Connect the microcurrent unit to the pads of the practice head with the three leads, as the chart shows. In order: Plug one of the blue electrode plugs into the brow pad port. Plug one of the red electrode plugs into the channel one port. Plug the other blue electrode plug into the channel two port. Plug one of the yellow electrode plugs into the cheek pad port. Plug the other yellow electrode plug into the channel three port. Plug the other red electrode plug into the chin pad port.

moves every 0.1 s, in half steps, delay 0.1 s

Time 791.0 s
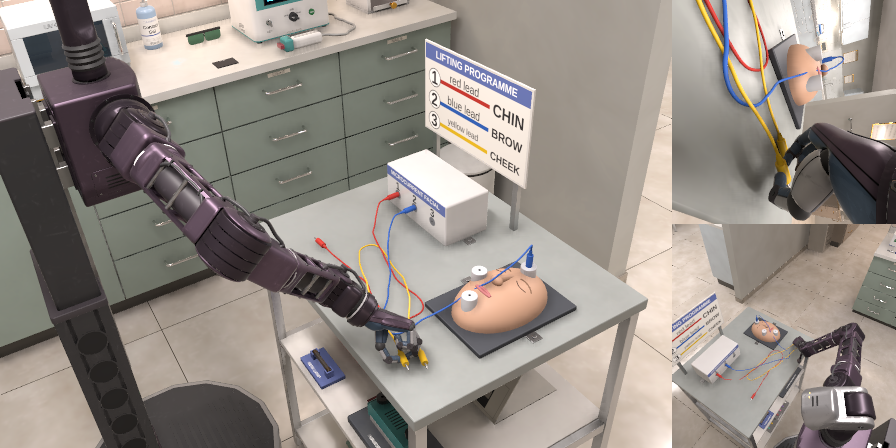C535 R515729467523584451595492531003t515528590i515548591m506537553r492534548l482534544e451643448

R521462525548484474500t501510495i502491495
R522464526550486475500t501512494i502489493r500501499
R523468528551490477500t502514493i502487492l500501499
R524468530553494478500t502515492i502486491r500501500
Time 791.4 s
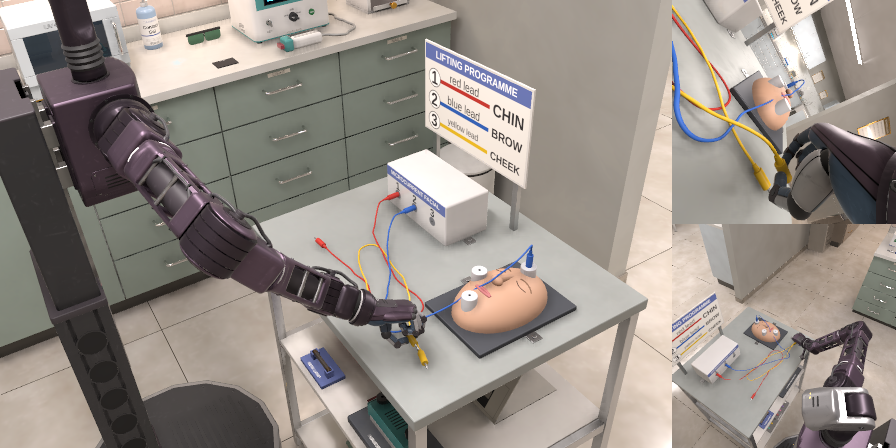C535 R520721473544589486586462533002t514528590i517548591m506538553r492535547l482535543e447639444

R525470532555498479500t503516491i502484489
R526470533556502481500t502512494i503488493r499501500
R522478531547504484500t501507497i501493496m500500499r499501499
R517484523534504490500
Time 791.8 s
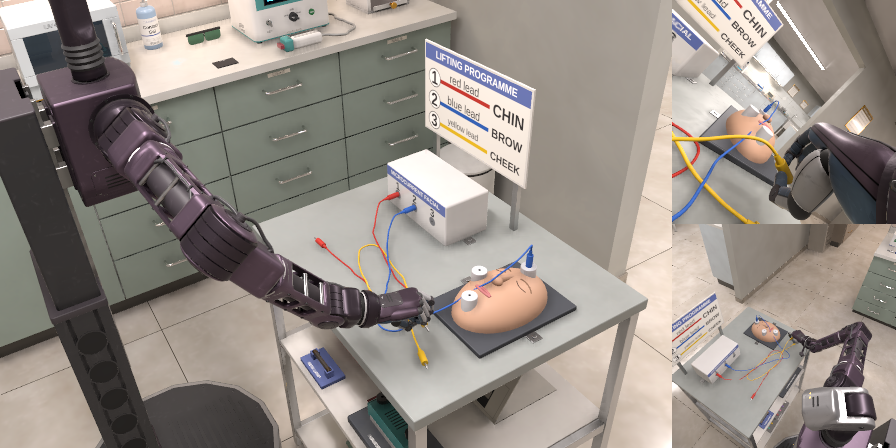C535 R526715480556581519580441515002t515528590i515548591m506538553r491536547l482535542e448642445

R511490517523504495500
R508490512518504495500t501507497
R506492513516504495500
R508492516516504495500e500518504
